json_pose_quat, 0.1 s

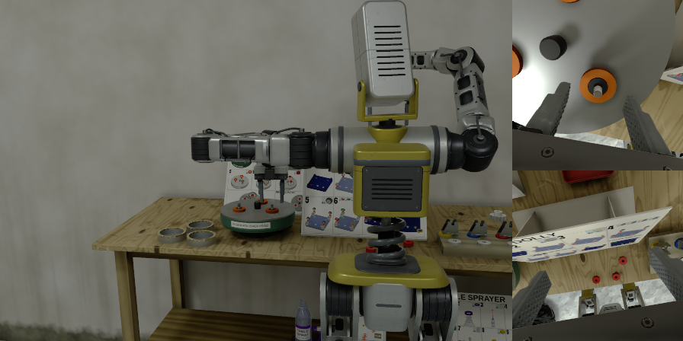R 478 -42 382, 1 0 -100, 0 -100 0, 110. L 362 353 134, 0 0 -100, 0 -100 0, 60. Base. Camera -1278 116 594, 96 17 -21, 17 -99 -3
{"right": {"position": [0.478, -0.042, 0.382], "rotation": [0.001, -1.000, 0.000, -0.004], "gripper": 0.110}, "left": {"position": [0.362, 0.353, 0.134], "rotation": [0.001, -1.000, 0.000, 0.001], "gripper": 0.060}, "base": [0.000, 0.000, 0.000]}

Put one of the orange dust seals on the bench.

{"left": {"position": [0.362, 0.353, 0.116]}}
